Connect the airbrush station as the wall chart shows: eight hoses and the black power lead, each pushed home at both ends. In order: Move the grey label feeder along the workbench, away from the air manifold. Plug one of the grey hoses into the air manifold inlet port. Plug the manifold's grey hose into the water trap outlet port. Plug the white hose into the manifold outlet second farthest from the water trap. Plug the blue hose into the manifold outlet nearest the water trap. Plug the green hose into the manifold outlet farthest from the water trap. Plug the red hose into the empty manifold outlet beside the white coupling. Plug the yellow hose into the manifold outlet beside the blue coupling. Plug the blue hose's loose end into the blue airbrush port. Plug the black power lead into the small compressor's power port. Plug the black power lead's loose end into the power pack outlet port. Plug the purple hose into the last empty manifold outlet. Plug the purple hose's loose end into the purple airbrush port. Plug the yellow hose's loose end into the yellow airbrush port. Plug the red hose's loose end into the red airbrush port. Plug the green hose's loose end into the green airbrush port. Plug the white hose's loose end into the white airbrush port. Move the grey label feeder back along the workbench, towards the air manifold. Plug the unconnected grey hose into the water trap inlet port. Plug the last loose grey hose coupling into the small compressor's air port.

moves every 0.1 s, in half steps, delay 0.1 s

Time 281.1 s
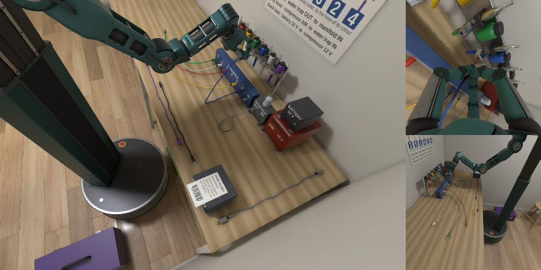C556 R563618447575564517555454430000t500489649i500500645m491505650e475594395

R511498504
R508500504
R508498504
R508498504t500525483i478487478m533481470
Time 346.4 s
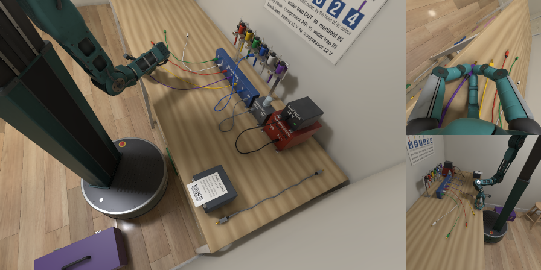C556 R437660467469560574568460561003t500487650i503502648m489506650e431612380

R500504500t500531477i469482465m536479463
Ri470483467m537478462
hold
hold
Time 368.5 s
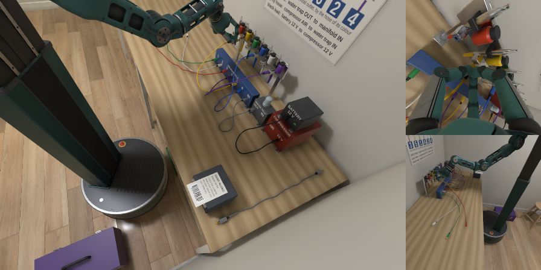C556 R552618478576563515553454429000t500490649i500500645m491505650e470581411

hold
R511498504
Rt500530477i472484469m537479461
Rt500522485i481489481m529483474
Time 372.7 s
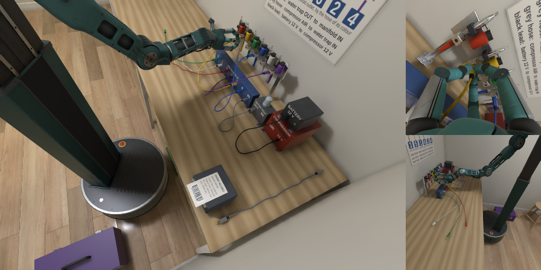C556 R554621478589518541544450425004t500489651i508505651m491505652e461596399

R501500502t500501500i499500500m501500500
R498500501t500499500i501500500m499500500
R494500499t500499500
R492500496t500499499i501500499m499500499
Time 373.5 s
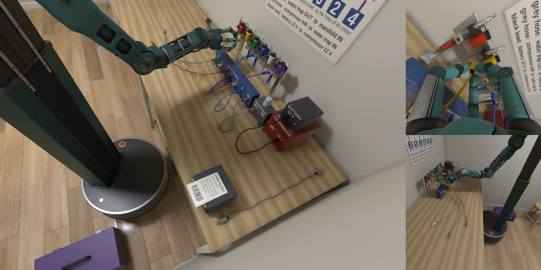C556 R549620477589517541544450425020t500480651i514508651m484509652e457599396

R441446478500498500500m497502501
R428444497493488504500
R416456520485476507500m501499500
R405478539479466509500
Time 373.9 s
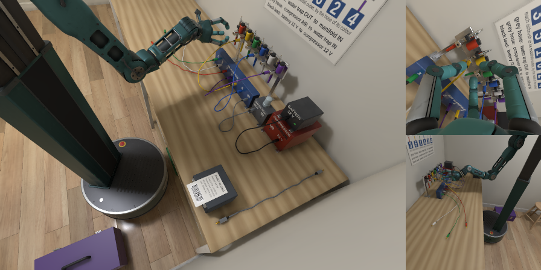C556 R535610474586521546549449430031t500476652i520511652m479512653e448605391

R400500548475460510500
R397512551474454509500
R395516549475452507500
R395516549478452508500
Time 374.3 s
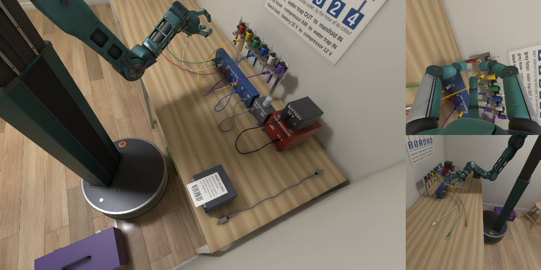C556 R513610484568535564570442457030t500476652i520511652m479512653e446605393

R394516550479450509500
R395516552479448509500
R398518552479448509500
R401520555482446510500
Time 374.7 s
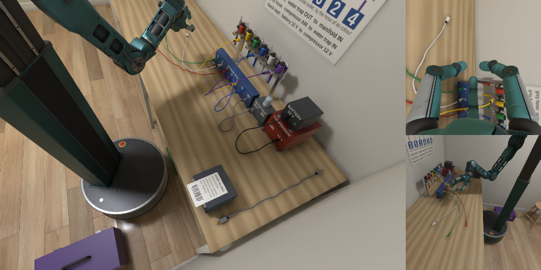C556 R490614495541549577582443493030t500476652i520511652m480512653e446603399

R402520557485446510500
R402518554485446510500
R401516552485446510500
R406512546489450512500
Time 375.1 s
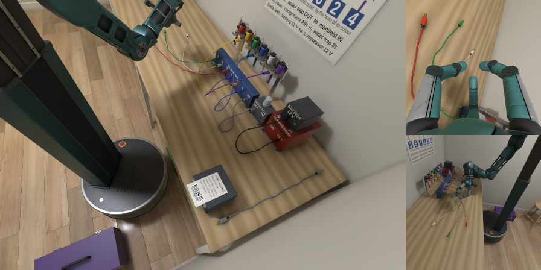C556 R468619506506560580580449532030t500476652i520511652m480512653e447596410

R413508535492456512500
R425504525493462511500
R437500518495468509500
R449498510496474508500
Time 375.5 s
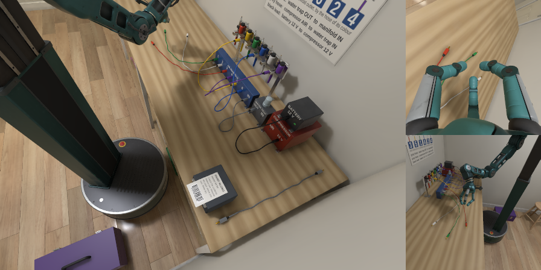C556 R450620513478564574570458558030t500476652i520511652m480512653e448587421

R462498508497482505500
R478498505498490504500
R493500501498496501500
hold
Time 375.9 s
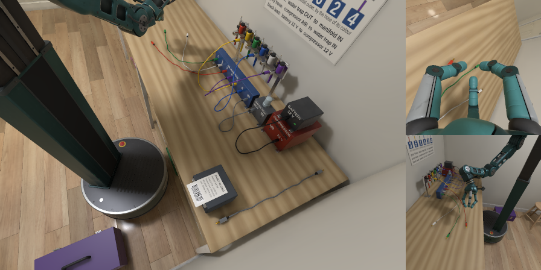C556 R443620514467564569564462566030t500476652i520511652m480512653e447583426

hold
hold
R500508500e500508500
R500520500e500522500
R500536500e500536500
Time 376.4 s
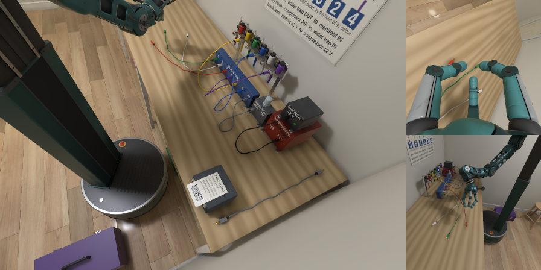C556 R443621514467565569564462566030t500476652i520511652m480512653e447583426

R500546500e500544500
R500556500e499546498
R500552500e499544498
R500544500e500542500
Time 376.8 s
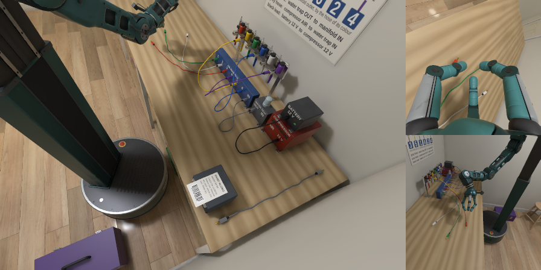C556 R443630514467565569564462566030t500476652i520511652m480512653e447591426

R500538500e500542500
R500540500e500544500
R500542500e500544500
R500544500e500544500
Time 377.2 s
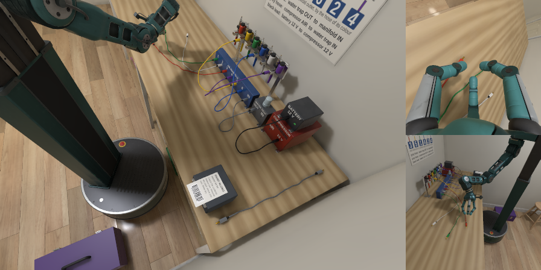C556 R443640514467565569564462566030t500476652i520511652m480512653e447600426

R500544500e500544500
R500542500e500544500
R500534500e500544500
R500520500e500534500
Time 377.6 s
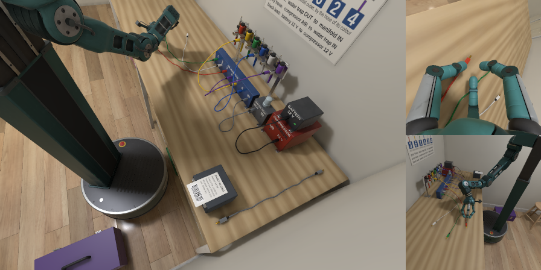C556 R443649514467565569564462566030t500476652i520511652m480512653e447610426

hold
hold
hold
hold
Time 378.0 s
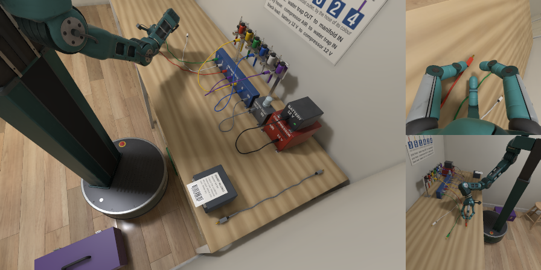C556 R443651515467564569564462566030t500476652i520511652m480512653e447614426

hold
hold
hold
R496516514m501499500
R490532529501502502500t500508497i491495496m510494495
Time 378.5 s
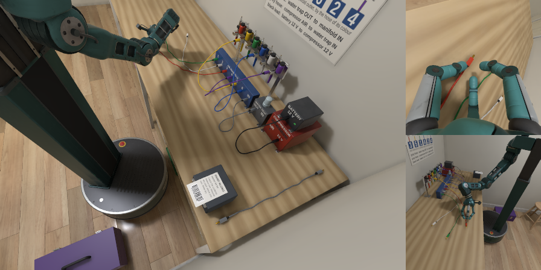C556 R443652515467564569564462566030t500476652i520511652m480512653e447614426

R487534534t500502500i499499500m502499500
R488528530500502500500t500506498i493496497m508495497
R492518519t500513494i483490491m517490491
R495512509t500501500i499499500m501499500
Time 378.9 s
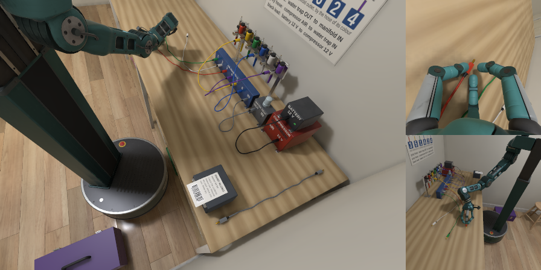C556 R440658521467564570565462566016t500482650i514508650m487508650e447608431

R498510504t500505498i493496497m507496497
R500512503t500502500i499499500m502499499
Rt500504499i496498498m505497498
Rt500504499
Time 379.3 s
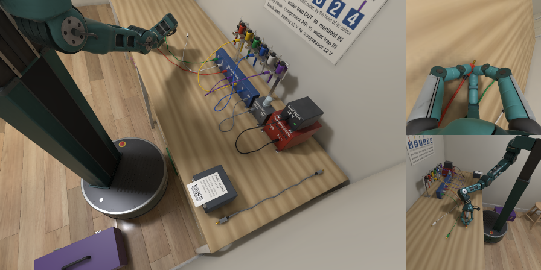C556 R440659522468564570565462565004t500486649i507504647m492505648e447605433

Rt500505498i497498498m506497497
Rt500506498i496498498m507496496
Ri496497498m508495496
Rt500507497i495497497m509495494
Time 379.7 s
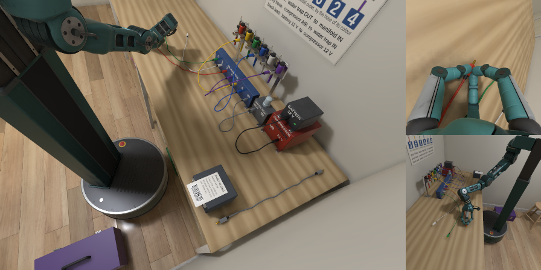C556 R440659522468564570565462565002t500487649i505503646m491505649e447605433

Ri495497497m511494494
Rt500507497i494497497m512493493
Rt500508496i494496496m513493492
Rt500511495i492495495m514492491
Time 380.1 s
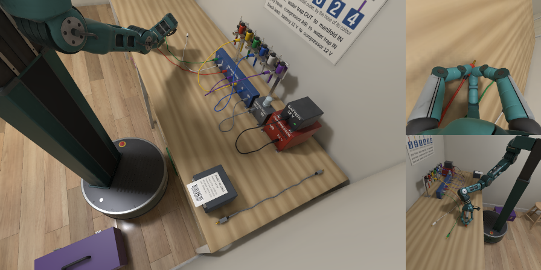C556 R440659522468564570565462565001t500488649i504502646m491505649e447605433

Ri491495494m515491490
Rt500512494i491495494m516491489
Ri490494493m517490488
Rt500513493m518489488
Rt500514493i489494492m519489487
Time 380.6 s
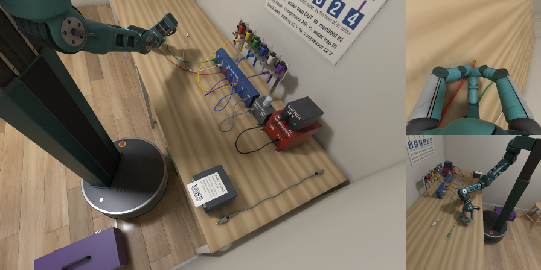C556 R440659522468564570565462565000t500489649i502501645m491505649e447605433

Rt500515492i488493491m520488486
Rt500515491i488493490m521488484
Rt500516491i487492490m522487484
R500506500t500517490i486492489m523487483
R501492502499502498500i486492488m524486482
R507472502499504498500t500518489i485491487m525486481
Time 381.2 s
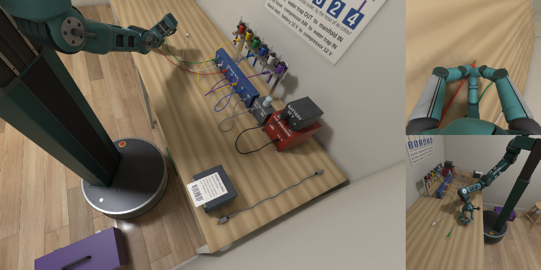C556 R440659522468564570565462565000t500489649i502501645m491505649e447605433

R524450498497510497500t500519488i484491486m525485480
R544440490494518492500t500517490i486492488m523487482
R562444481491528489500t500512494i492496494m517490489
R574454473491536486500t500515491i488493490m521488484
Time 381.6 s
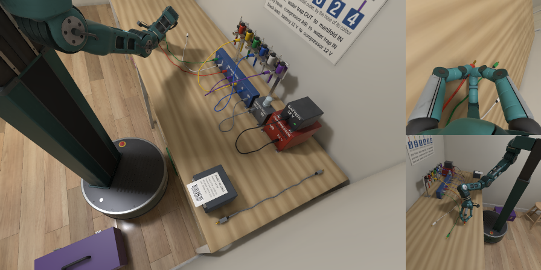C556 R445651522475567570569461561000t500489649i502501645m491505649e447608431

R578464470491540486500t500519488i484491486m525485480
R578468470493542488500t500522485i480488482m529483475
R579470467494542489500t500521487i482490484m527484477
R576472467496542488500t500515491i488493490m521488484
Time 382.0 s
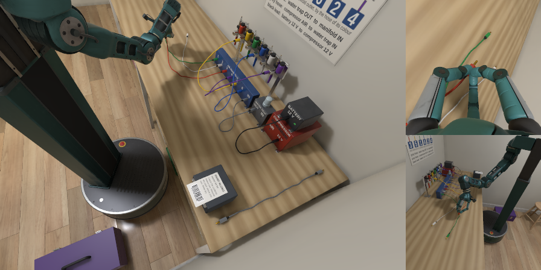C556 R462642516501572569580457543000t500489649i501501645m491505649e449613426

R575474465497544490500t500511493i493496494m517490488
R574472468498544491500
R574472468499542493500i492495494
R576472469499542493500
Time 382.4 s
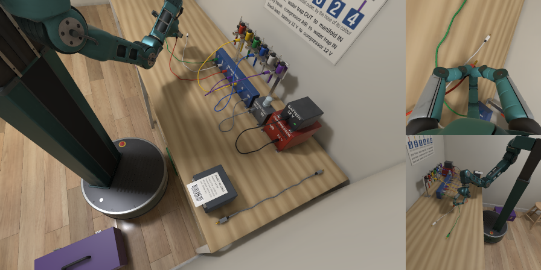C556 R479637508527573563586452518000t500489649i502501645m491505649e451615423

R574472471501544494500
R574472471501544494500
R574474471503544495500
R574472471505544496500
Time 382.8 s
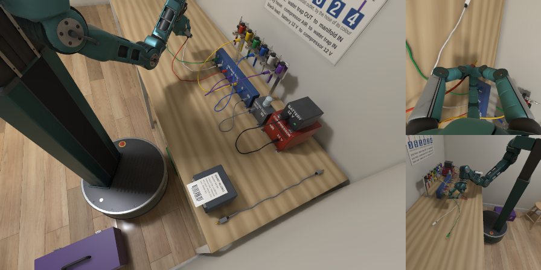C556 R495631502548572551585449491000t500489649i502501646m491505649e454614422

R574472471505542496500
R574472471507542496500
R574474471509542495500
R575474472510542497500
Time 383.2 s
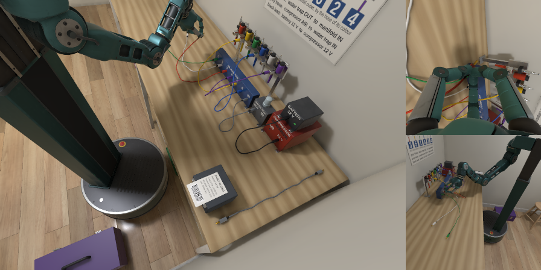C556 R511625495563569536577448463000t500489649i502501646m491505649e458612422

R576476477509540498500
R577478481509538498500
R574484489507530496500t500513492i489494492m519489486
R567490497507520496500t500517490i485492488m523487482
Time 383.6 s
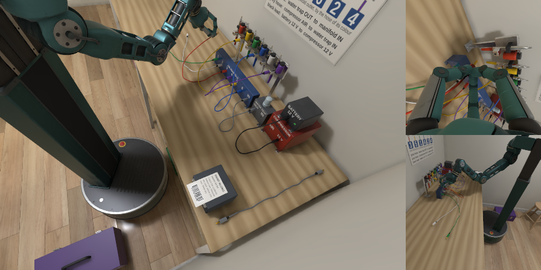C556 R528620490573566520562450439000t500489649i502501646m491505649e463607422

R552494504503512497500t500521487i482489484m527484477
R538498505502506499500t500524483i478488479m530482472
R519500505t500527480i476486475m534481467
Rt500522485i480489482m529483474
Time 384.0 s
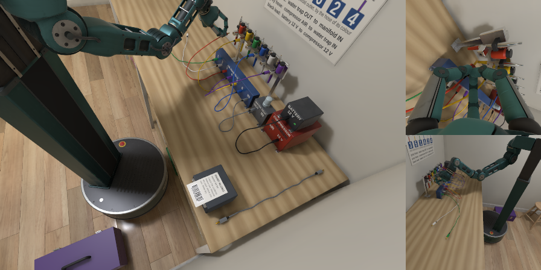C556 R540618490576564513554451431000t500489649i501501645m491505649e468601423

Rt500517490i487492489m523486482
Rt500512493i493496494m517490488
R500500500
Rt500511494
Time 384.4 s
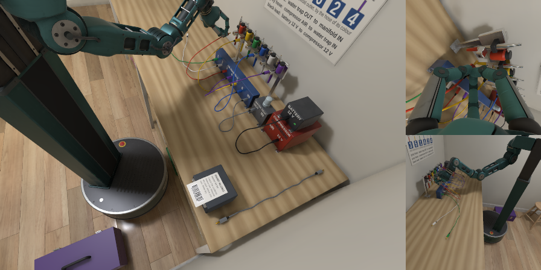C556 R541619490576564514554451431000t500489649i502501645m491505650e468601423

hold
hold
R507496502495494509500
R514494504493488516500
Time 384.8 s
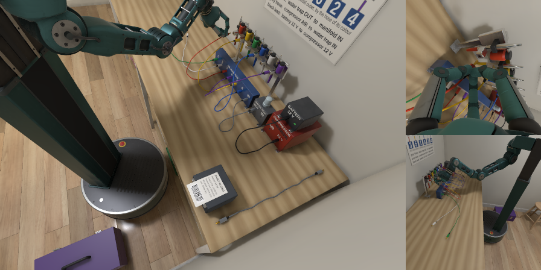C556 R541619490575564514554451432000t500489649i502501645m491505649e469601423

R517494505496490514500t500513492i490494492m519489486
R512498506498496507500t500512493i492495494m517490488
R509498505
R509498505
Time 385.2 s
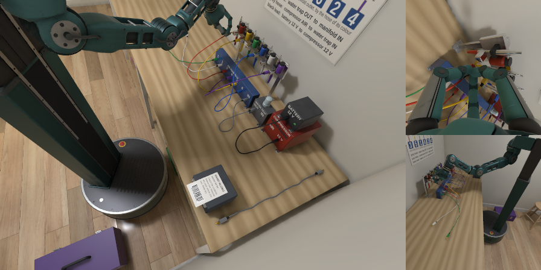C556 R544618491569571515562454436000t500489649i502501645m491505650e473592425

R510500502
R510500502
R511498504t500513492i490494492m519489486
R511496504t500517490i486492488m523487482
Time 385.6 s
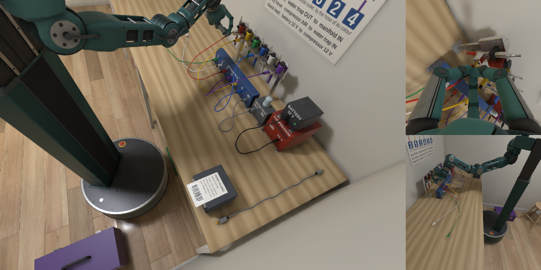C556 R545618492569571515562454437000t500489649i502501645m491505650e474590425

Rt500521487i482490484m527484477
Rt500524483i479488479m530482472
Rt500527480i476486475m534481467
Rt500530477i473485471m536479462
hold
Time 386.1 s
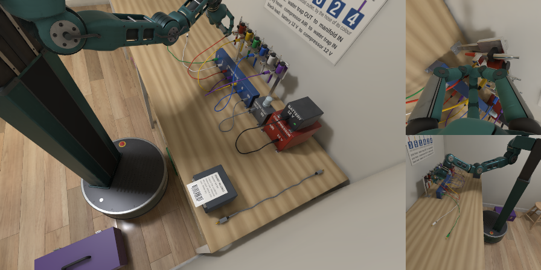C556 R546618492569571515562454437000t500489649i501500645m491505649e475588425

hold
hold
R504500502
hold
hold
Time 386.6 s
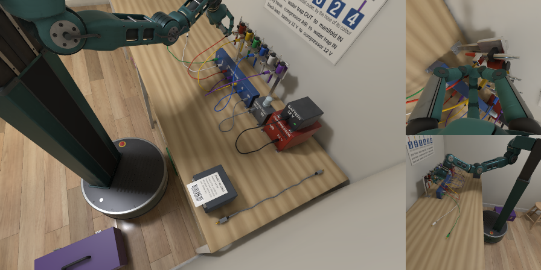C556 R546618493569571515562454437000t500489649i500500645m491505649e475588425

hold
hold
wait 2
R497498497
R493498495
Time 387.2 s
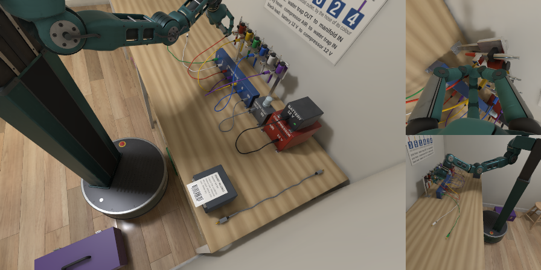C556 R546618493569571515562454437000t500489649i500500645m491505649e475588425

R492502496t500528479i476486474m535480465
Rt500523484i481489481m530483473
Rt500518489i486492488m524486481
Rt500512493i492496494m518490488
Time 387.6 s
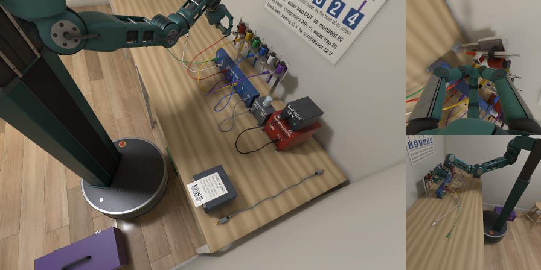C556 R545618492569571516562454436000t500489649i500500645m491505649e474590425

Ri493496494m517490488
R502500499500498500500
R502500499500490503500t500511494
R504500499498486504500
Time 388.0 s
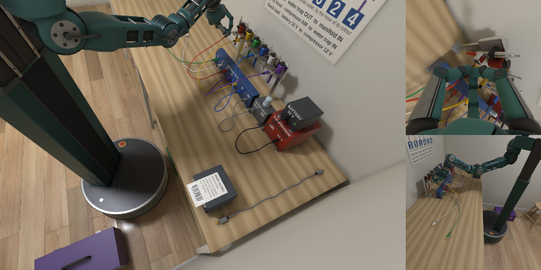C556 R545618492569571516563454437000t500489649i501501645m491505650e474590425

R508498501
R508498504
R509500505
R508500504
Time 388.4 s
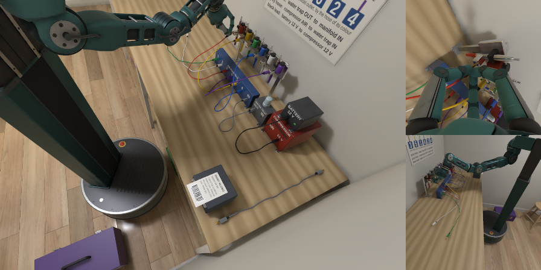C556 R546618493567572519567454441000t500489649i501501645m491505650e476587425

R508498504
R507498502t500515491i489493491m521488484
Rt500519488i484491486m525486479
Rt500521486i483490484m527484477
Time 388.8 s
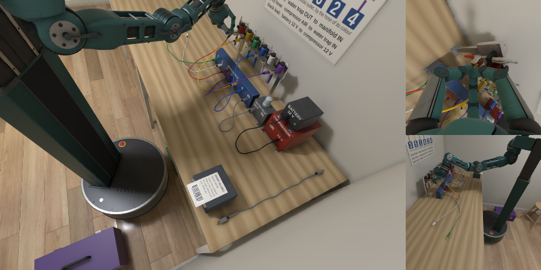C556 R547618493567572519567454441000t500489649i501501645m491505650e477585425

hold
hold
hold
R503500500
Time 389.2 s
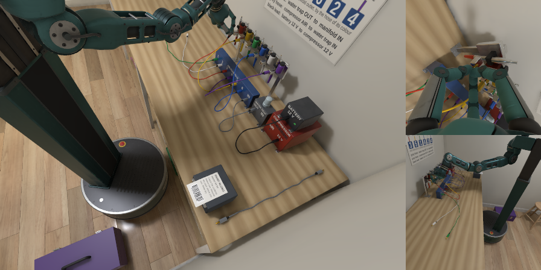C556 R548618493567572519567454441000t500489649i501501645m491505649e477584425

R504500502
R505500503
Rt500522485i482489483m528484475
Rt500515491i489493491m521488484
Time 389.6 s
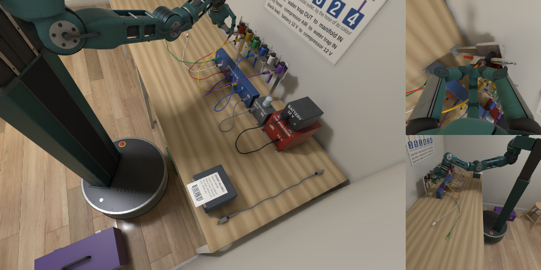C556 R548617494567572519567454441000t500489649i501500645m491505649e477583425

R500502500502498499500t500502499i504502502m505497497
R497504497507498489500t500492502i515509507m493504502
R496506495513498481500t500490503i516509507m491505503
R493508495518498478500t500492503
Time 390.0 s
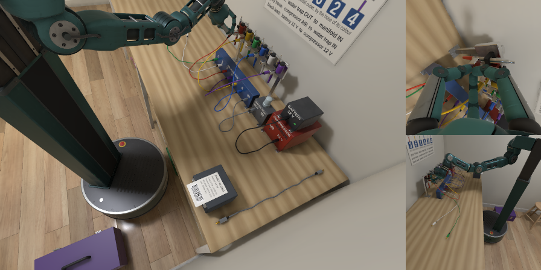C556 R548618493570568522565453440008t500485650i509505649m489506650e477587424

R495504497518498475500
R492506496517498476500
R493506498517498476500
R493510498518498475500
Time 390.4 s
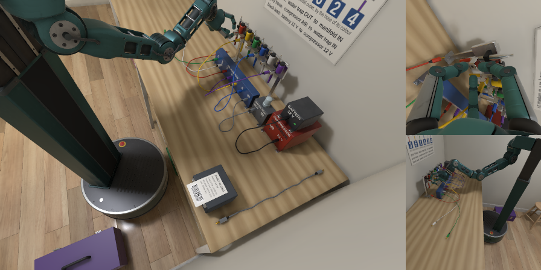C556 R547618493579552531558451435024t500480653i517510652m483510652e471604419

R495510497518498475500
R493512495517498476500
R492512496517498476500
R492514496518498475500
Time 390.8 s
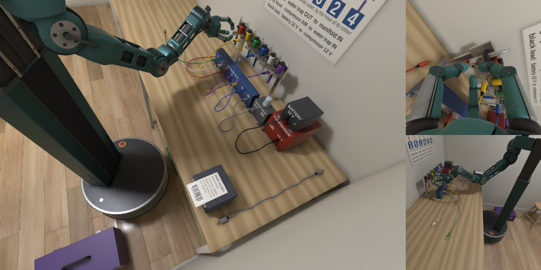C556 R546620492586533538550450429024t500480653i517510652m482510652e465615413

R492512496517498476500
R495508497511500486500
R499502498
hold
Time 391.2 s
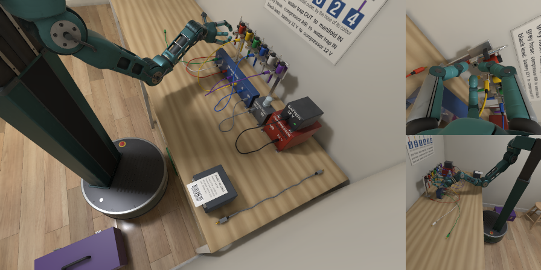C556 R545621492589517541544451425024t500480653i517510652m482510652e459623408

Rt500504500i499499501m502499500
Rt500506500i497498501m504498500
Rt500506500i496498500m504497500
Rt500506500i495497500m505497500
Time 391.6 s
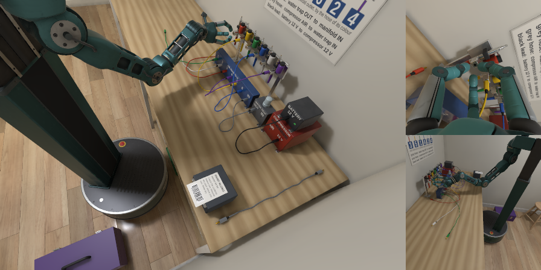C556 R545621492589518541544451425018t500484653i516509653m485509653e459623408

Rt500506500i495497500m505497500
Rt500506500i495497500m505497500
Rt500506500i495497500m505497500
Rt500505500i495497500m505497500
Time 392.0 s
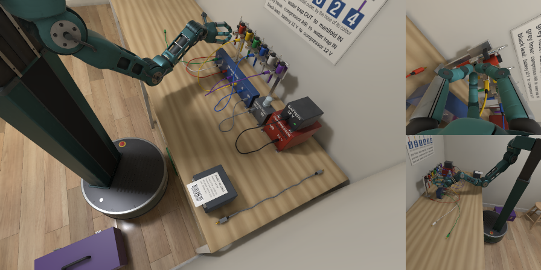C556 R545621492589518541544451425004t500491653i510506653m490506653e459623408

Ri495497500m505497500
R503500500t500504498i495497498m505497498
R507500502t500506497i494496496m506496496
R512498506t500505497
